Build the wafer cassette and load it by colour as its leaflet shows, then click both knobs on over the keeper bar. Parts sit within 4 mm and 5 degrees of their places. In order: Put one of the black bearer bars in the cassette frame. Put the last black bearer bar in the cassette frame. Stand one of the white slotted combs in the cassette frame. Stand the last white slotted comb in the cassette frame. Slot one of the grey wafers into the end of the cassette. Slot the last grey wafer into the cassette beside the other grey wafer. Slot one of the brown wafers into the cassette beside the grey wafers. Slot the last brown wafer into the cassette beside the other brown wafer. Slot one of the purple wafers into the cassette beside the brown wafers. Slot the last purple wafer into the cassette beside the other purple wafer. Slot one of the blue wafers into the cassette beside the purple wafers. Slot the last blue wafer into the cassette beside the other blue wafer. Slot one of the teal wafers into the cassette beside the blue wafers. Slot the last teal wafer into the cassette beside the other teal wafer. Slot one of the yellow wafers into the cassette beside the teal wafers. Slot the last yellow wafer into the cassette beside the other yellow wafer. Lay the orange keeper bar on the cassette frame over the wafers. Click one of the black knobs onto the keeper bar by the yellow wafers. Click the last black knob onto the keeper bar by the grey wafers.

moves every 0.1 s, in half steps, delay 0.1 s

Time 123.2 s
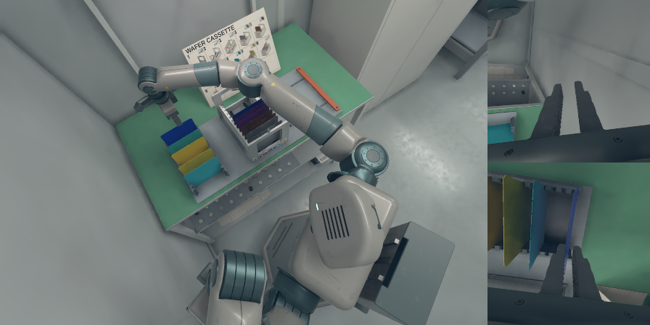C567 R404723389500600500447500585012e489663390 L459659233460590482446461426020e482595161

R504508499
R504520499
R504536499
R504544499499500502500
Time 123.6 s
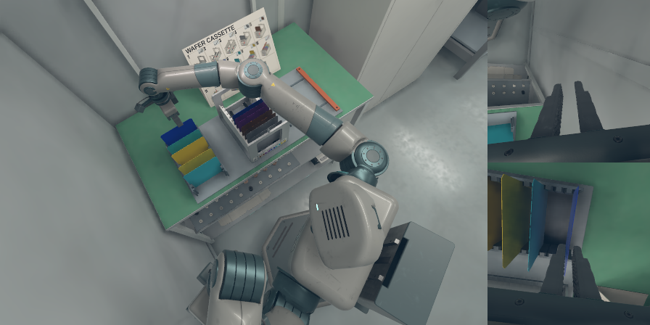C567 R404725389501600500447500584012e489664390 L459659233460590482446461426020e482595161

R504544499
R505538497
R505524497
hold
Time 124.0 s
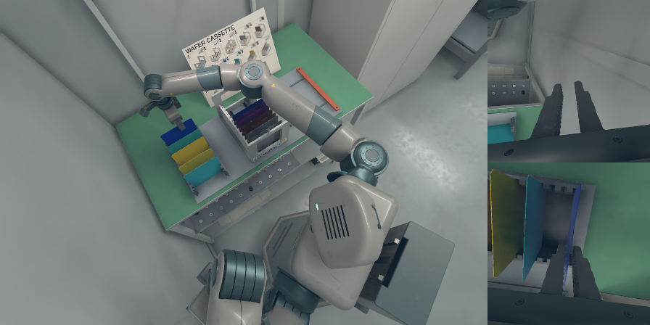C567 R404732389500600500447500584012e490668392 L459659233460590482446461426020e482595161

hold
R502498501500500500488
R502498501
hold
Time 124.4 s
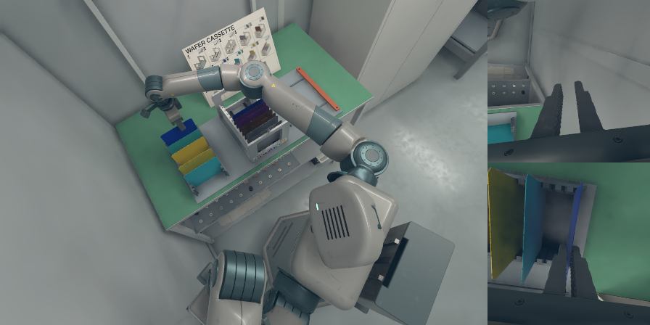C567 R404733389500600500447500585000e490668392 L459659233460590482446461426020e482595160

hold
R503496499
R504480499
R504458499
R504424501
R503394499
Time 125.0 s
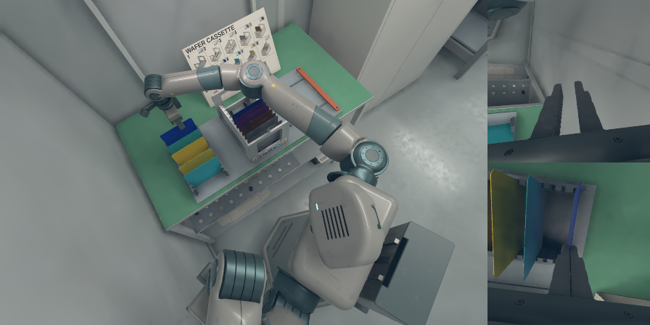C567 R405731389500600500447500585000e490667392 L459659233460590482446461426020e482595161

R504376499
R511370504
R534384517
R562406535
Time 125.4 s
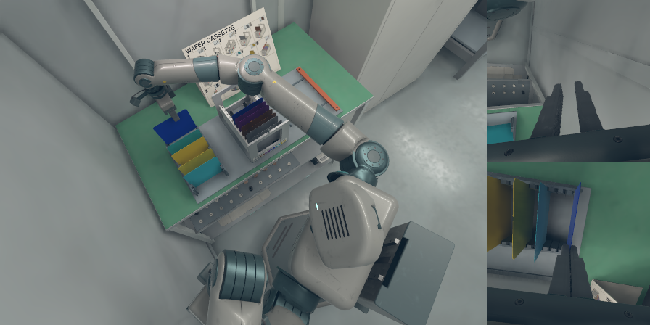C567 R405715389500600500447500585000e490657389 L459659233460590482446461426020e482595161

R590440552e579460561
R608468562e598478580
R621488560500500500500
R627496549
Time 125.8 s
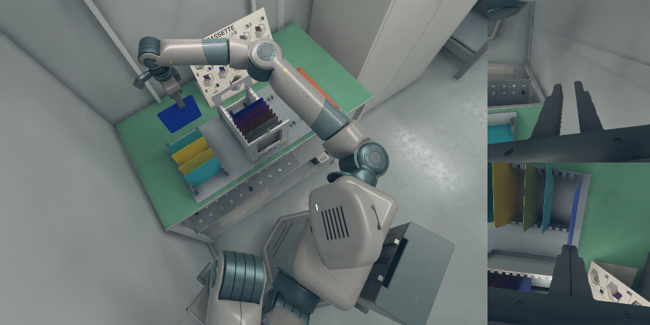C567 R417700397499600500447499585000e501650397 L459659233460590482446461426020e482596161

R631498536
R634498527
R636500521
R637500517
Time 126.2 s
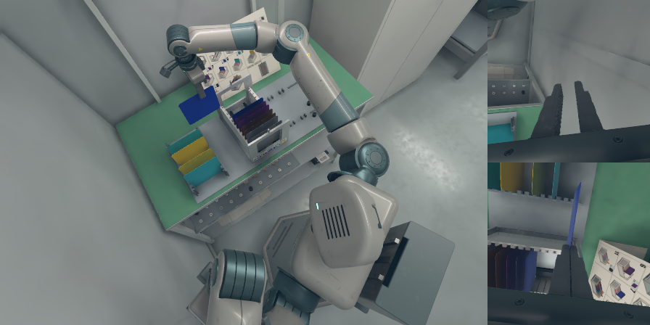C567 R438700404499600501447499584000e522650412 L459659233460590482446461426020e482595160

R637500517
R636500516
R634500516e620512530
R628502514
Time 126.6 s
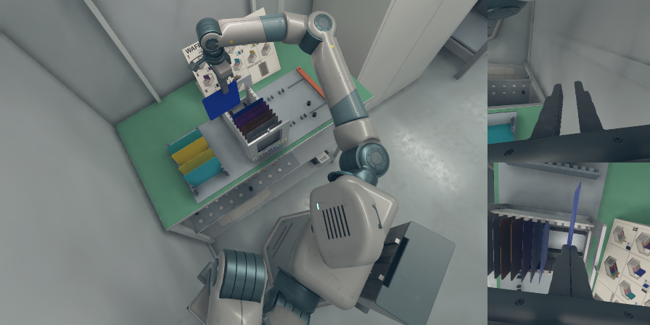C567 R461700408499600501447499584000e543652421 L459659234460590482446461426020e482595161

R599514511
R565524506
R533524502
hold
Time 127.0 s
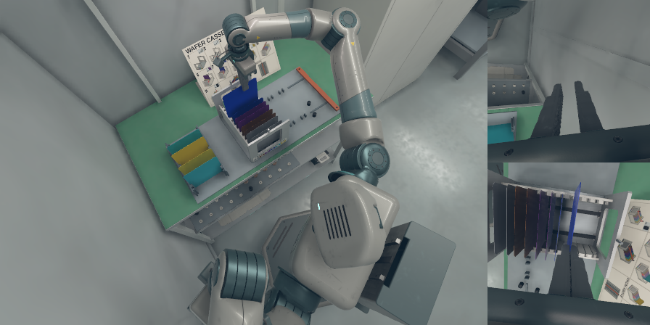C567 R477701410499600501446499584000e560655424 L460659234460590482446461426020e482595161

hold
R503498497
hold
hold
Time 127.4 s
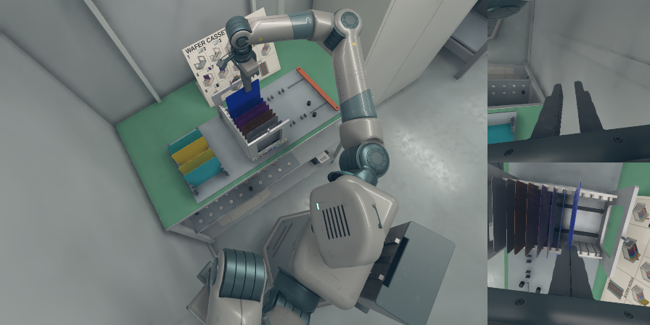C567 R480704411500600500446500584000e561656425 L459659234460590482446461426020e482595161

hold
hold
R499498496
hold
R499498496
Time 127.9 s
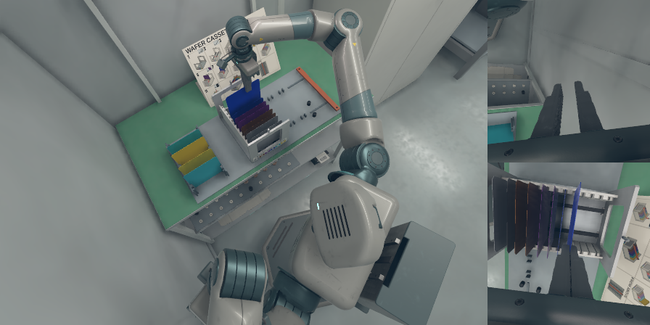C567 R480704411500600500447500585000e561656425 L459659234460590482446461426020e482595161

hold
hold
hold
R501508498
R501520498
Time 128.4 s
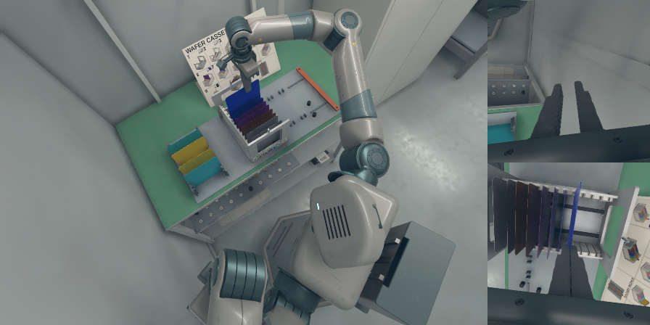C567 R480704411500600500447500584000e561656425 L459659234460590482446461426020e482595161

R503536499
R503548499
R501566498
R501580496
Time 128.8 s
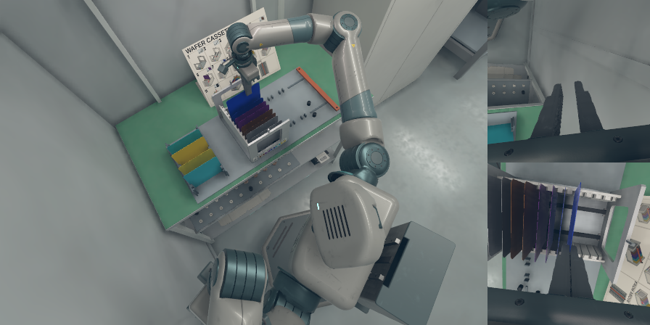C567 R480710411500600500447500585000e562659425 L459659234460590482446461426020e482595161

R501586498e506532506
R503580499
R503560499
R501540496500500500512
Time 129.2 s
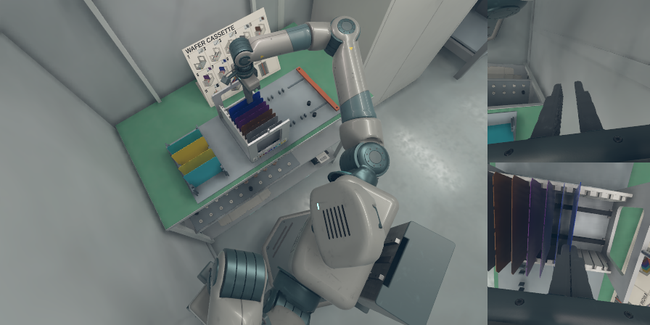C567 R479724411500600500447500585000e563664426 L459659234460590482446461426020e482596161

R501520496
R501508498
hold
hold
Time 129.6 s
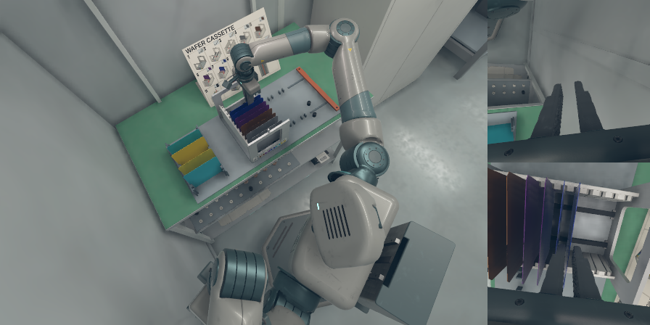C567 R480728411500600500447500585012e563666427 L459659234460590482446461426020e482596161

hold
R501480498
R501458498
R499422496
R494400487
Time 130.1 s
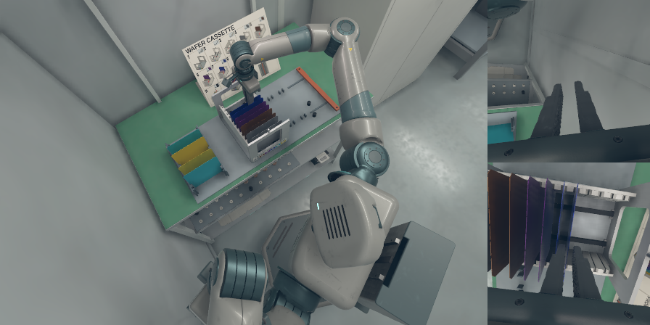C567 R480725411500600500447500585012e563666427 L459659234460590482446461426020e482596161

R476412458
R454440428e435458485
R436470404e418462482
R429486393
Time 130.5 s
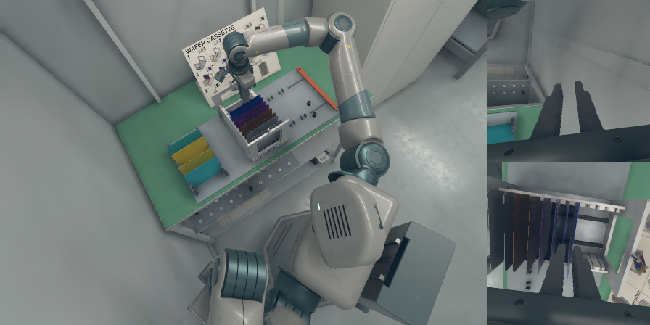C567 R475712403500600500447500585012e557659425 L460659234459590482446461426020e482595161

R426496390
R426502390
R426512390
R426520390e397490462
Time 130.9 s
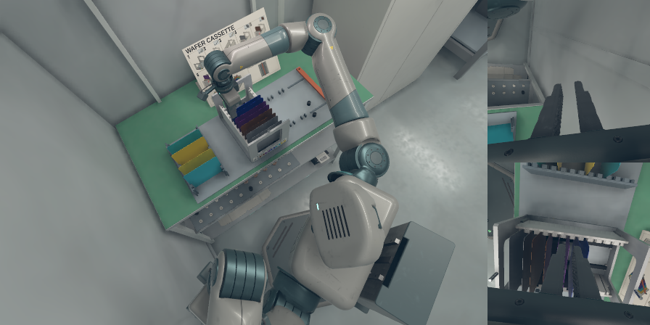C567 R462711385500600501447500585012e541654421 L459659234460590482446461426020e482595161

R428526391
R428528391
R428530391
R429530393
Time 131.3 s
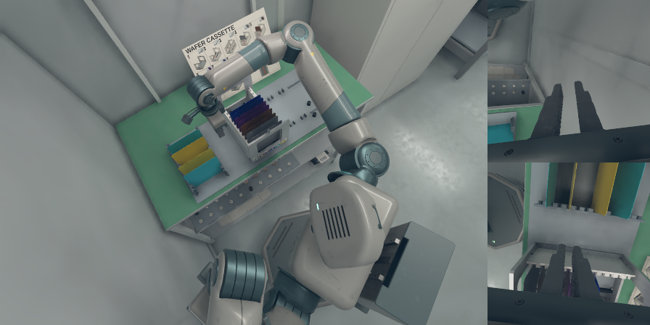C567 R451715369500600501447500585012e523653413 L459659233460590482446461426020e482595161

R429530395
R432528398e407506436
R444524415
R460518436
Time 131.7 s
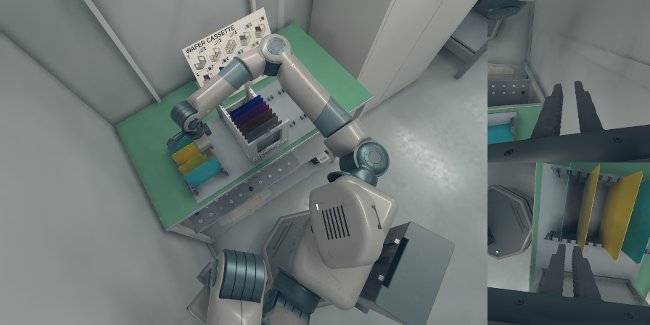C567 R439720351501600500447500585012e506654403 L459659233460590482446461426020e482595161

R478508464
R491502482
hold
hold
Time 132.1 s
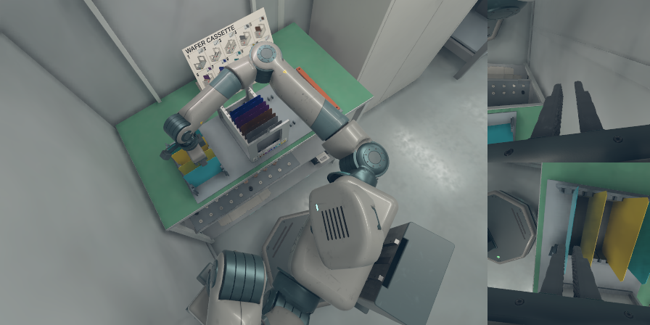C567 R434723343500600500447500585012e499655397 L459659233460590482446461426020e482596161

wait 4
R503498503
R505498504
hold
hold
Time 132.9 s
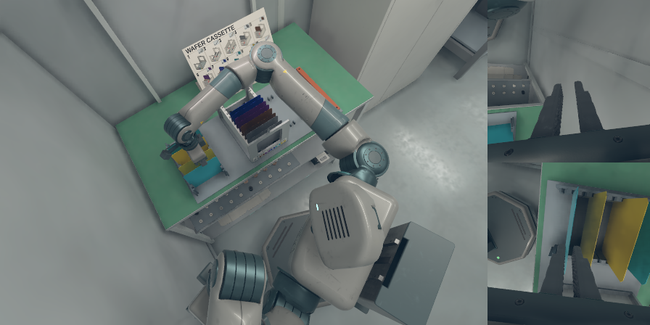C567 R434723343500600500447500585012e499655397 L459659233460590482446461426020e482596161

hold
hold
R503510499
R501522498
R501538498
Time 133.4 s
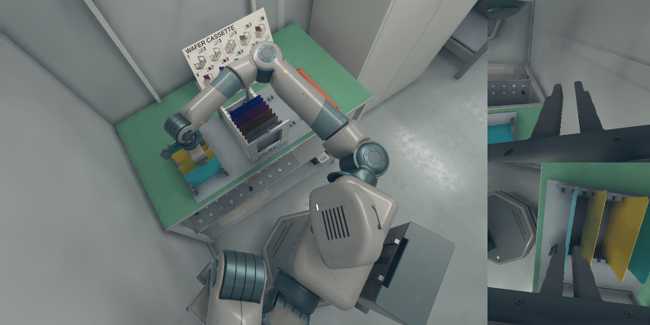C567 R434723343500600500447500585012e499655398 L459659233460590482446461426020e482596161

R501546498
R503546497
R503538497
R505522497
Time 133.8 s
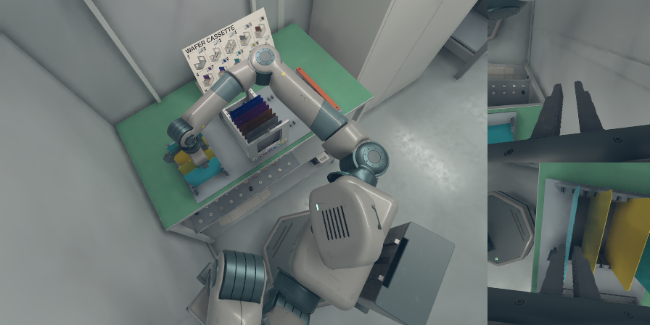C567 R434730343500600500447500585012e498659398 L459659233460590482446461426020e482596161

R504510499
hold
R502500501500500500488
hold
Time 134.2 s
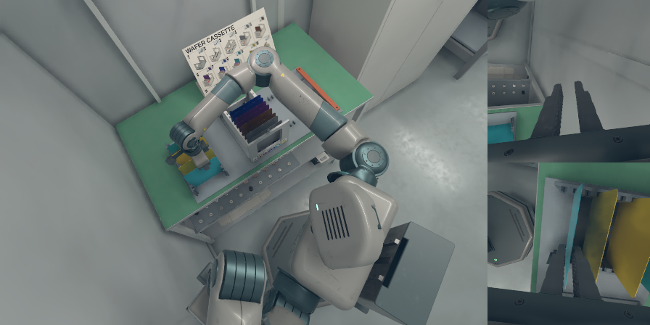C567 R434733342500600500447500585012e498661398 L459659233460590482446461426020e482596161

hold
hold
R503496499
R503478499
R503454499
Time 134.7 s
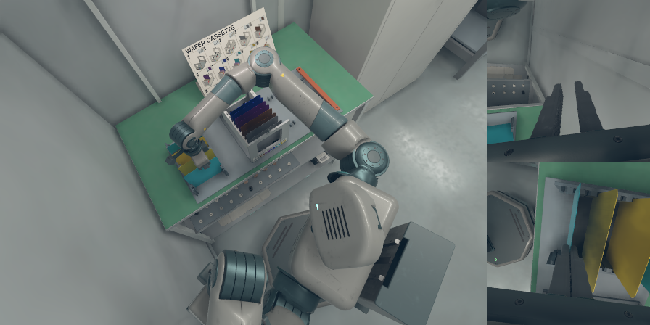C567 R434733343500600500446500584000e498661398 L459659233460590482446461426020e482596161

R502416501
R504386501
R504364501e514424483
R504358501
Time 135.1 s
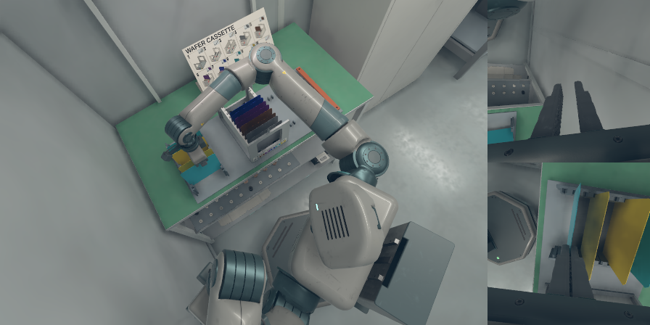C567 R434722343500600500447500584001e499655397 L459659233460590482446461426020e482596161

R505358510
R508366526
R518396561
R526432597
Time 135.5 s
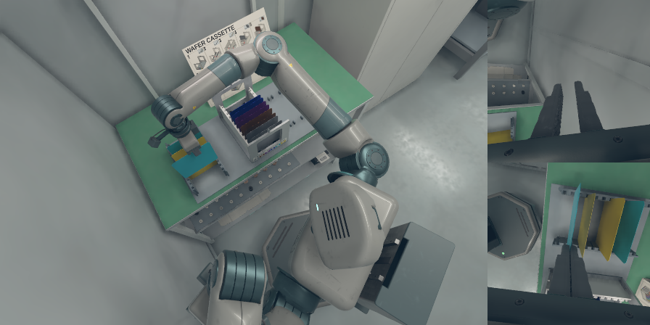C567 R434701343500600500447500585000e502642394 L459659233460590482446461426020e482596161

R531464626
R534484637
R534494641e567516553
R537498640e566516549
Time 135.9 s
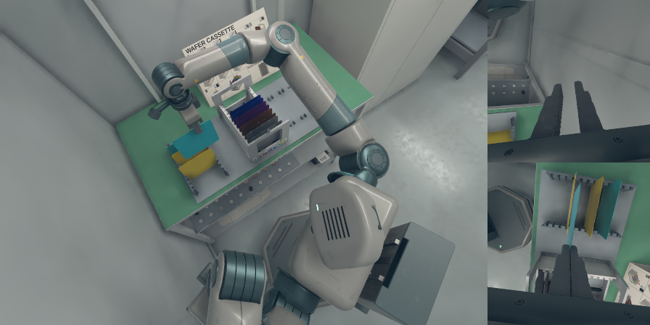C567 R438690362500600500447500585000e511641401 L459659233460590482446461426020e482596161

R539500639
R545504634
R561516625
R580526610
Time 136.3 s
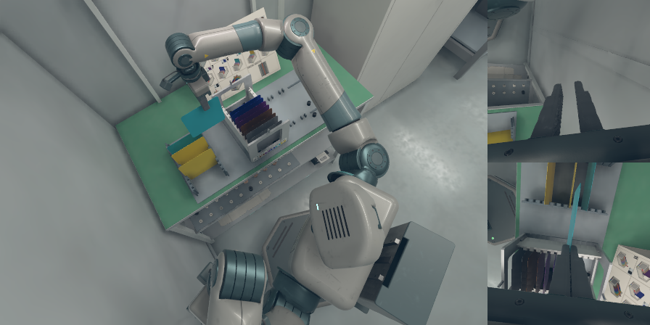C567 R444690386500600500446500584000e522644410 L459659233460590482446461426020e482596161

R598536595
R610542582
R615544573e616540544
R613546566e615536535
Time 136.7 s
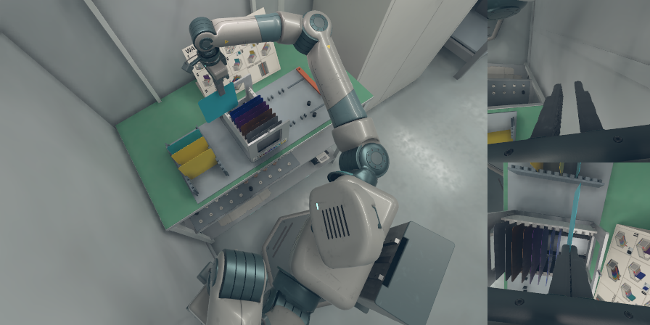C567 R455695402500600500446500584000e539650419 L459659234460590482446461426020e482596161

R596538554
R571528540
R543516524
hold
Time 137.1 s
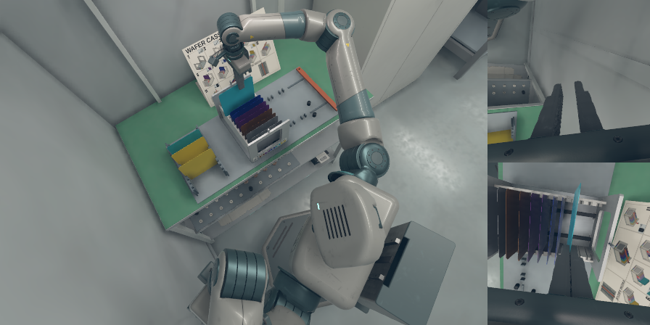C567 R474703414499600500447500584000e556656424 L460659234460590482446461426020e482596161

hold
hold
hold
hold
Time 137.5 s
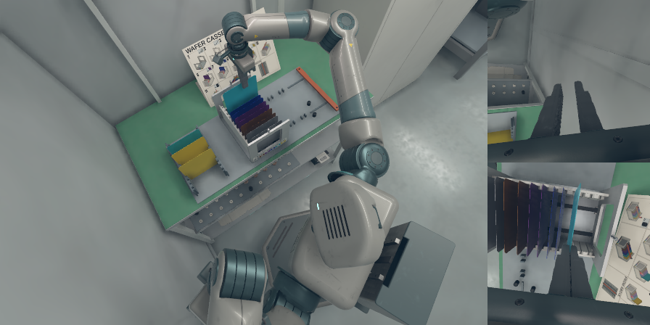C567 R477704416500600500447500585000e559657424 L459659234460590482446461426020e482596161

hold
hold
R499498496
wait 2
R501496496
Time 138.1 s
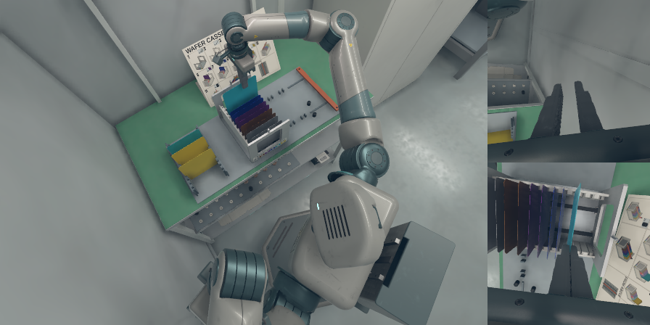C567 R476704415500600500447500585000e558657424 L459659234460590482446461426020e482596161

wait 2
R501508496
R501522496
R503536499
R503548499
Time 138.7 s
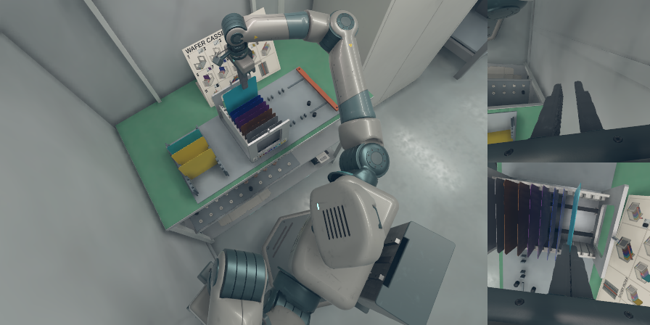C567 R476705415500600500447500585000e558658425 L459659234460590482446461426020e482596161

R503566499
R501582498
R501586498
R501580498e506532506
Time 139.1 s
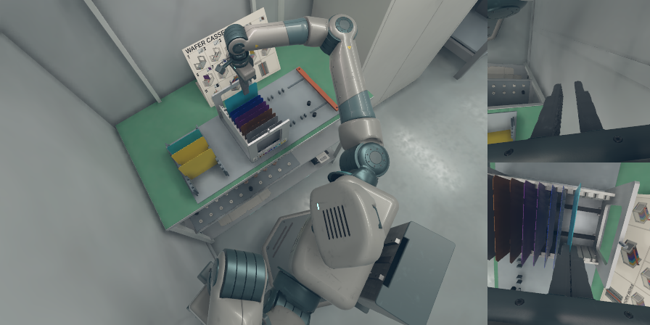C567 R477716415500600500446500584000e559663426 L459659234460590482446461426020e482596161

R501560496e507522504
R503540499499500502512
hold
R501510498
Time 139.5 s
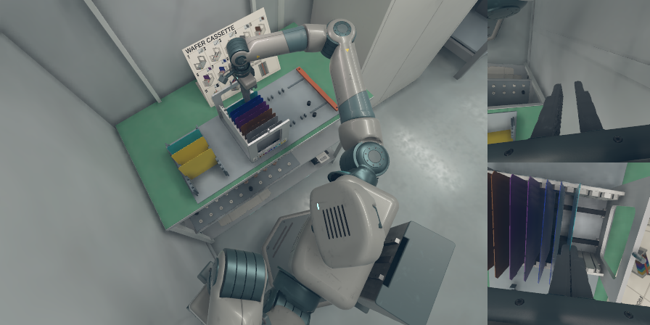C567 R477727415500600500447500585000e560667427 L459659234460590482446461426020e482595161

hold
hold
hold
hold
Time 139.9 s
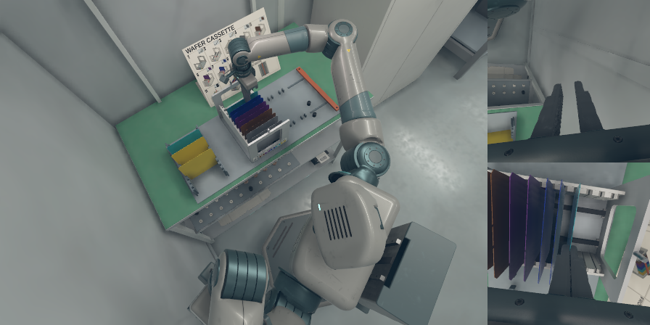C567 R477727415499600500447500585005e561667427 L459659233459590482446461426020e482595161

hold
hold
hold
hold
